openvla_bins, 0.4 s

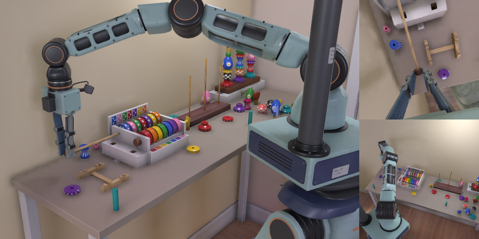R -323 85 1185, -1 93 36, 77 24 -59, 23. Base. Camera 591, 1 -93 -36

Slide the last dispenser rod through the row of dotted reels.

139 123 141 128 128 128 24 128 128 128
